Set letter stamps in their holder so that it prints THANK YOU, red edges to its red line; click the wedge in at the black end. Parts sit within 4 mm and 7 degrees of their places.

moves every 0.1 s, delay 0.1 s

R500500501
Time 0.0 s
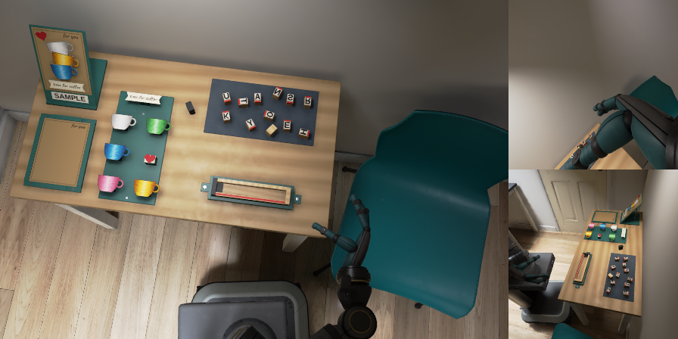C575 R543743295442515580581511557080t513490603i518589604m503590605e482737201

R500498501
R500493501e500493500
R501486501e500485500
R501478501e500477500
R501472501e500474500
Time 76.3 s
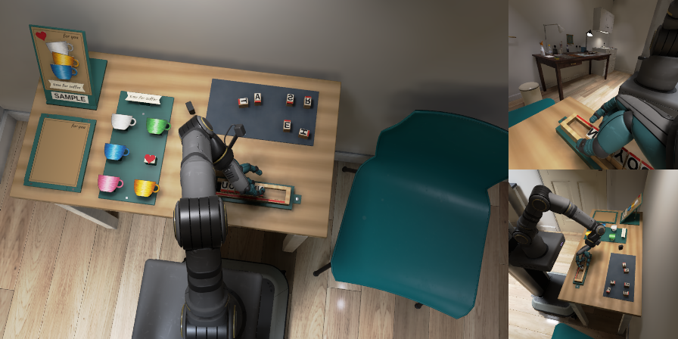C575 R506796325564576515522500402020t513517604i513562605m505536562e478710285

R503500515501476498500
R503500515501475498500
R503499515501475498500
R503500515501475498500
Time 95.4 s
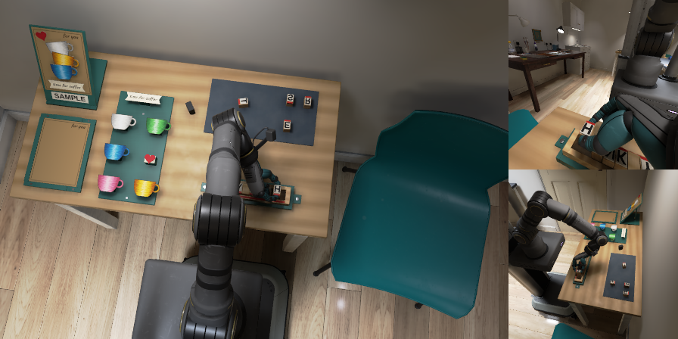C575 R516796318563577490485500401012t513522604i512555605m506538553e486713287

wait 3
R500504500500499500500
R499509500
R498514500
R497515501
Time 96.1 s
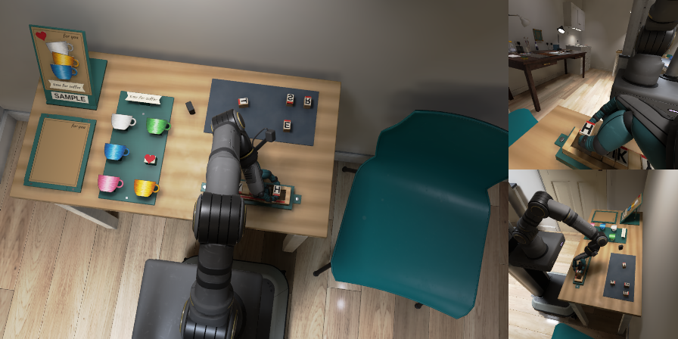C575 R516798318563577491486500401012t513522604i512555605m506538553e486714288

R497514501t500514496
R497512501
R498510500
R499507500t501510497i502490497
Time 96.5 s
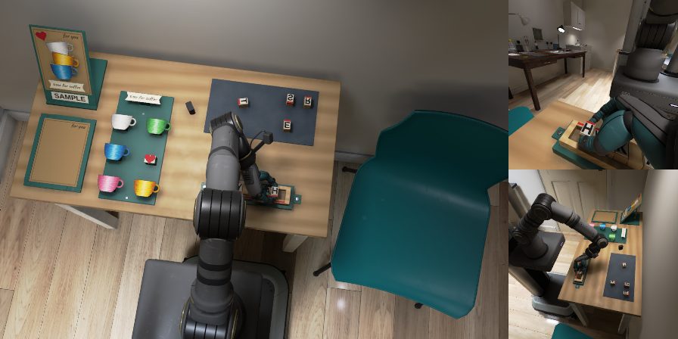C575 R514803318563577491486500401012t512522604i512555605m506538553e486716291

R500505500t500503499i500496499
Rt500499500i500501500
Rt500499500i500501500
R500500500t500498500i500502500
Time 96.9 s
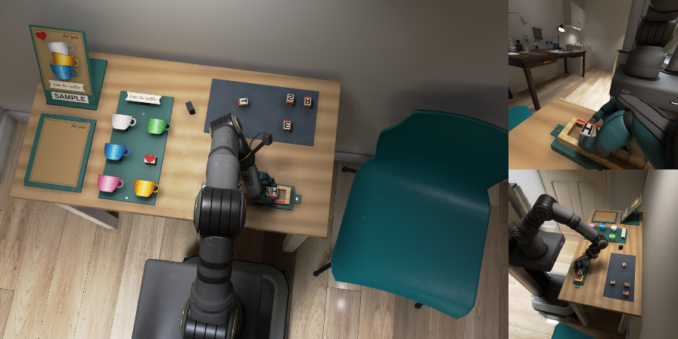C575 R514804318563577491486500401015t512520604i512558605m506538553e486717291

Rt500498500i500502500
Rt500496500i500504500
Rm500500502
Rm500500505
Rt501499500m500499506
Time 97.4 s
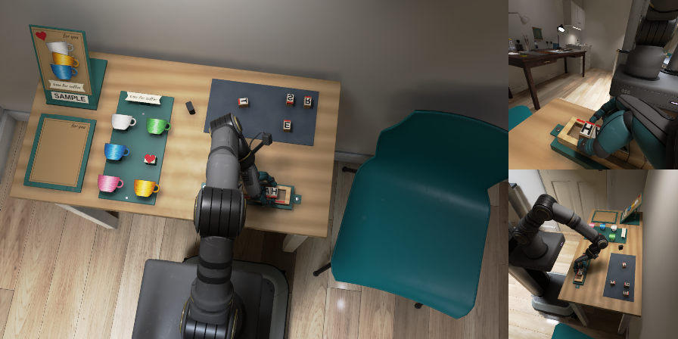C575 R514804318563577491486500401020t512517604i512561605m506537555e486717291

Ri500501500m500499506
Rm500500504
Rm500500503
hold
hold
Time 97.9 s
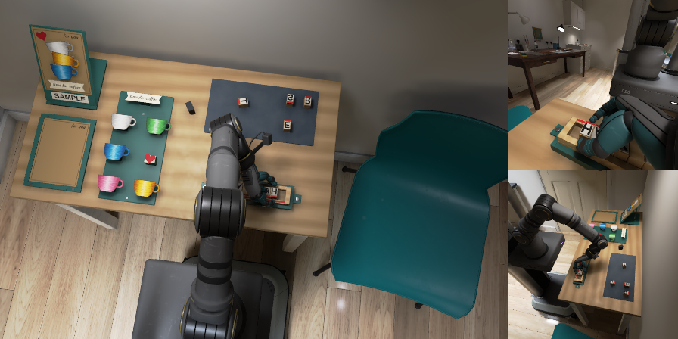C575 R514804318563577491486500401020t513516604i512562605m506537562e486717291

R501488500
R500477501500499500500
R499474502500495500500
R498480504500491499500
R497490508500485498500
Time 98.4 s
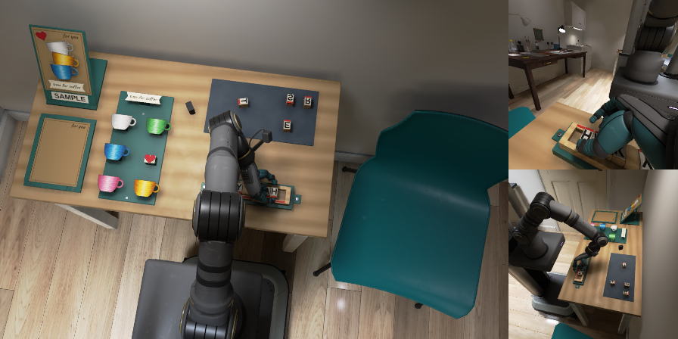C575 R514797319563577494491500400020t513516604i512562605m506536562e485713288

R495496513500481497500
R493499518500477496500
R492500521500476496500
R491500523501476496500
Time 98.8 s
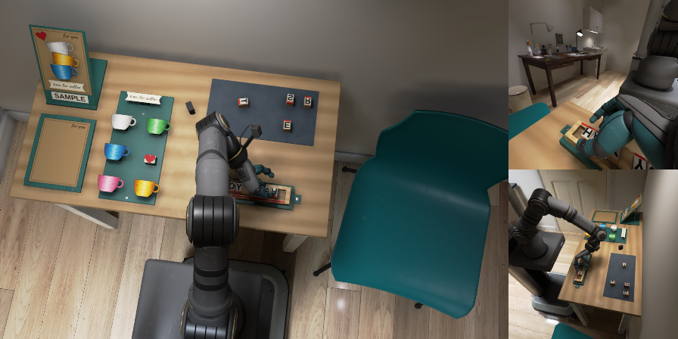C575 R512796324566575510515500401020t513516604i512562605m506536562e482712287

R491500525501476496500
R491500524502477496500
R491500525502476496500
R492500524502477497500
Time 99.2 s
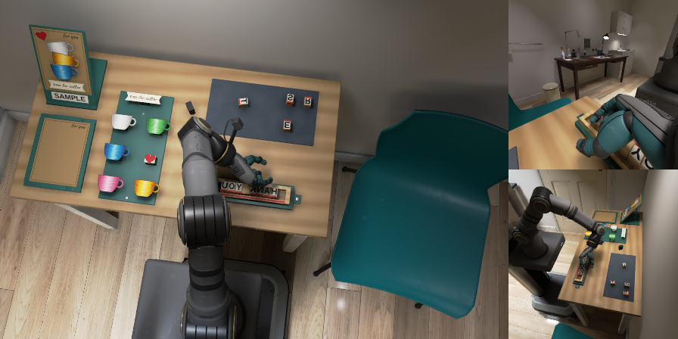C575 R509796333564571529541500409020t513516604i512562605m506536562e479712287

R492500524502476497500
R492500524502476497500
R492500525502476497500
R493500525503476497500
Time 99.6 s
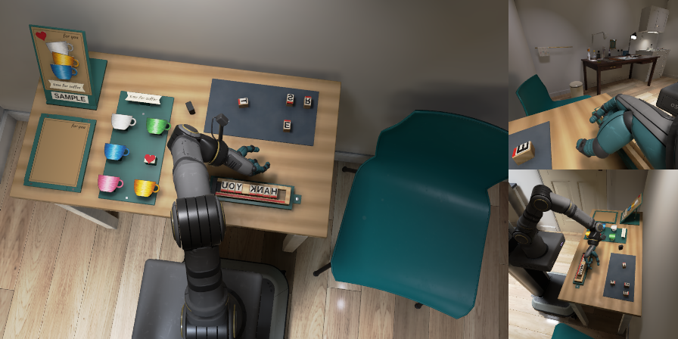C575 R506796341557569545562500422020t513516604i512562605m506536562e477711286

R493500525503477498500
R493500524503476498500
R493500524503476498500
R493500524504476498500
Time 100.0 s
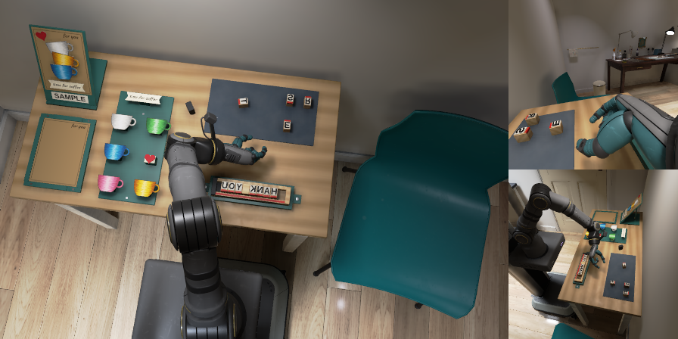C575 R503796351542565563583500445020t513516604i512562605m506536562e476710285

R494501525504477499500
R494502525504477499500
R494503525503476499500
R494505525504476499500
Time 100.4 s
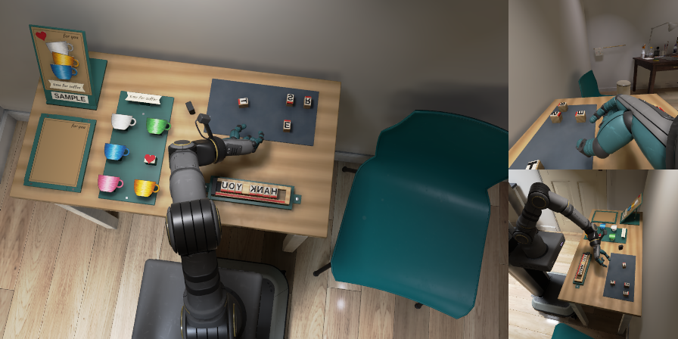C575 R501796359527562574594500466020t513516604i512562605m506536562e476709284

R494507525504476500500
R495509523504476500500
R496510520504477500500
R498508515503480500500
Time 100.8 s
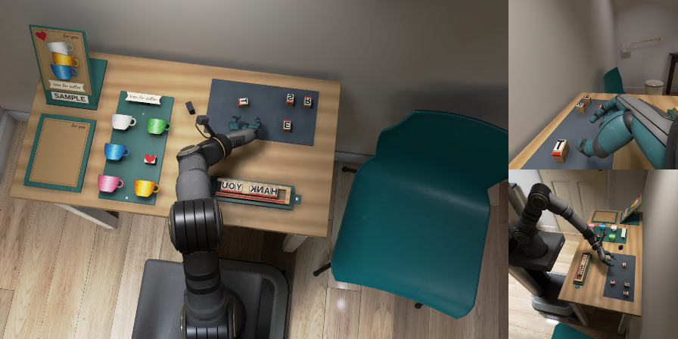C575 R498799368505558581600500493020t513516604i512562605m506536562e477710285

R499506510502485500500
R500503506501491500500
R500502502501495500500
R500500501
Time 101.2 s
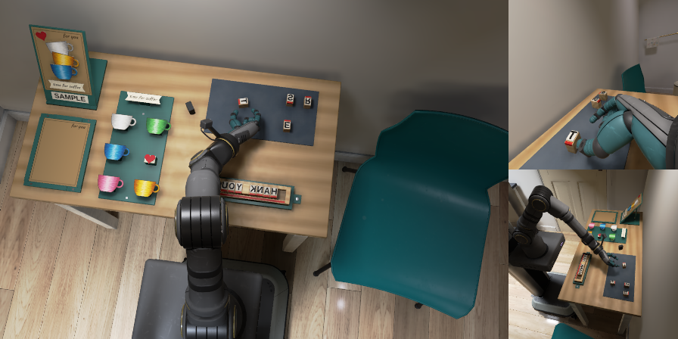C575 R497801371492556582600500510020t513516604i512562605m506536562e479711286

hold
hold
hold
hold
R500501513
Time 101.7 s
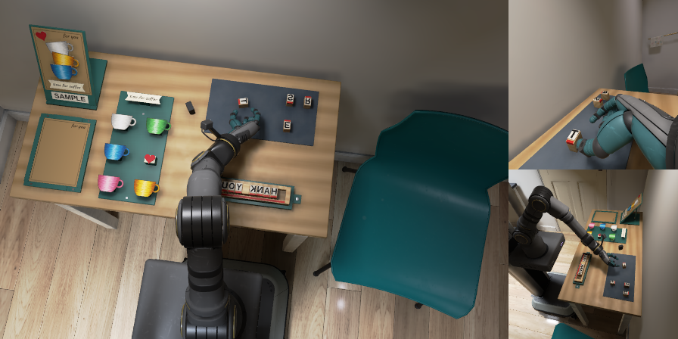C575 R497801371491556582599500511020t513516604i512562605m506536562e479711286

R499502524
R498505528
R498507523
R499510513
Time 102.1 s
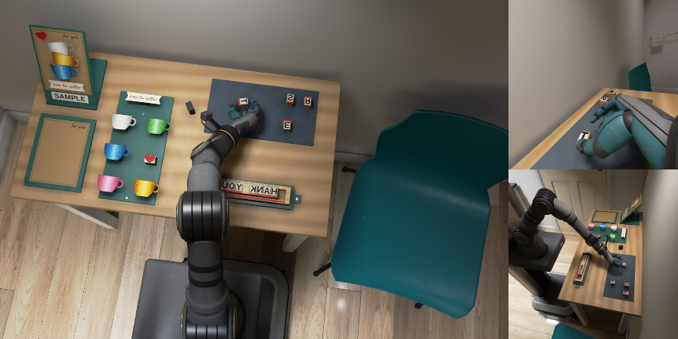C575 R496802379491556582599500511020t513516604i512562605m506536562e479715290

R500513506
R500514501
R500513500t500502500i500497500
R500510500t500504500i500495500
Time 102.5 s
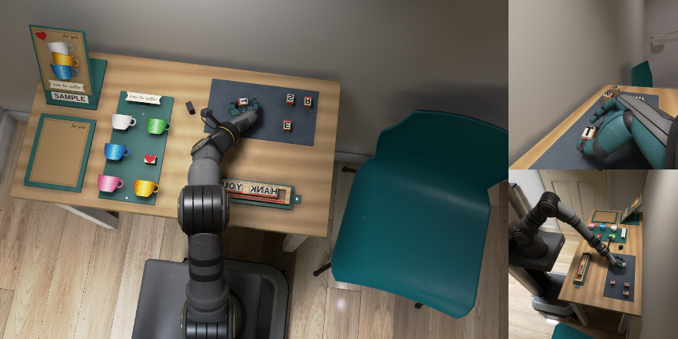C575 R496807381491556582599500511020t513517604i512562605m506536562e479719293

R500506500t500504500i500495500
Rt500504500i500495500
Rt500503500i500495500
Rt500503500i500499500
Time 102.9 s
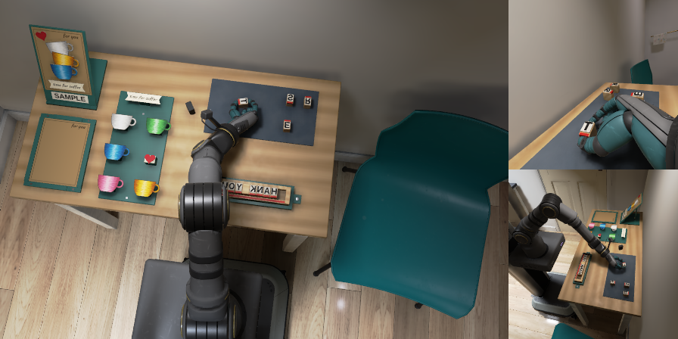C575 R496808381491556582599500511013t513521604i512557606m506536562e479720294

Ri501495499
Rt501508498i502490497m500500498
Rt501512497i502486496m500500497
R501493500
R501482500t501513496i502487496m500500497
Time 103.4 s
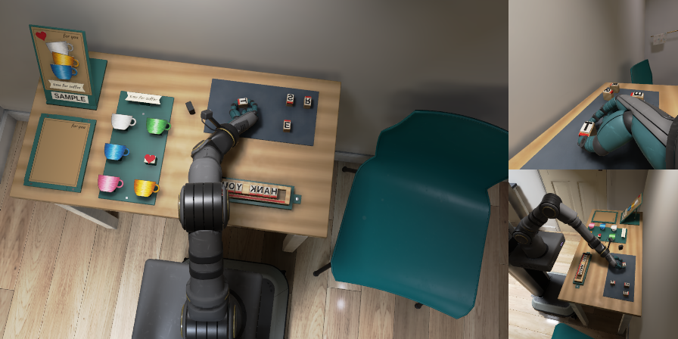C575 R496808381491556582599500511012t513521604i513555605m506537559e479719294

R502472498500498500500
R504467494500494500500m500500497
R508471487500488500500
R513481479500482500500
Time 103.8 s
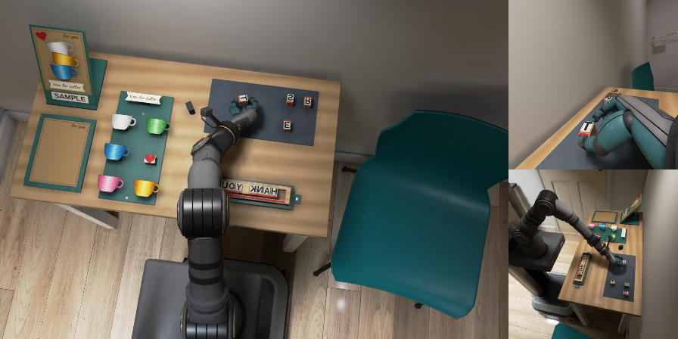C575 R496800380488556582599500515011t513522604i513555605m506537557e480712287

R517490469500478500500t501513497m500500498
R520497461500476500500
R521499456500475501500
R521500454499474501500m500501498
